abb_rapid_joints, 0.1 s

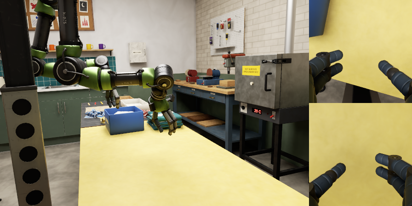R joints 31 -10 100 34 -105 47, 389 -322 951, 24 -5 -97, 20 -98 10, 46, tips 0 -32 146, 12 31 147, -12 31 147. L joints -19 -25 122 37 -76 107, 313 72 1012, 10 -3 -99, 4 -100 3, 56, tips 0 37 145, 12 -35 146, -12 -36 147. Torso joints 845. Base. Camera -110 -1109 1227, 49 86 -17, 86 -50 -4
T_ROB_R: MoveAbsJ [30.5,-10.3,100.4,33.7,-104.7,47.2], vmax, fine, tool0;
T_ROB_R: g_MoveTo 46.4;
T_ROB_R: Set_thumb [0.0,-32.2,145.5];
T_ROB_R: Set_index [11.5,31.2,146.6];
T_ROB_R: Set_middle [-11.5,31.4,146.6];
T_ROB_L: MoveAbsJ [-19.3,-25.3,121.6,37.4,-76.4,107.0], vmax, fine, tool0;
T_ROB_L: g_MoveTo 55.7;
T_ROB_L: Set_thumb [0.0,37.2,145.3];
T_ROB_L: Set_index [11.5,-35.5,146.4];
T_ROB_L: Set_middle [-11.5,-35.6,146.8];
Set_torso [844.8];
Set_base [0.0,0.0,0.0];

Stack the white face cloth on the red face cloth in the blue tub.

Stop;
